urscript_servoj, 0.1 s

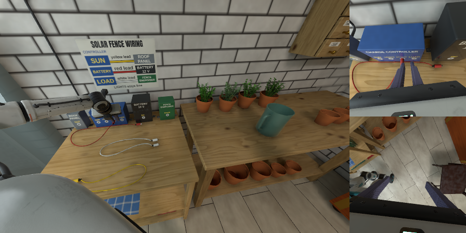R joints 114 -13 81 100 64 99 89, 339 -489 1122, 0 0 -100, 0 -100 0, 128. L joints 19 89 -35 93 56 -56 66, 456 657 886, 37 41 -83, 75 -67 0, 19. Torso joints 371. Base. Head 30 38. Camera 145 43 1353, 69 39 -61, 50 -87 0
servoj([1.9983, -0.2185, 1.4191, 1.7422, 1.1124, 1.7243, 1.5492]) # right
rq_move(0) # right
servoj([0.3238, 1.5486, -0.6032, 1.6264, 0.9766, -0.9833, 1.1527]) # left
rq_move(216) # left
set_torso([0.371])
set_base([0.000, 0.000, 0.0000])
set_head([0.5208, 0.6583])

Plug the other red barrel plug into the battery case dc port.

servoj([0.3748, 1.4027, -0.5871, 1.6690, 0.7234, -1.1693, 1.3689]) # left
set_base([0.000, 0.000, -0.0001])
set_head([0.5189, 0.6586])
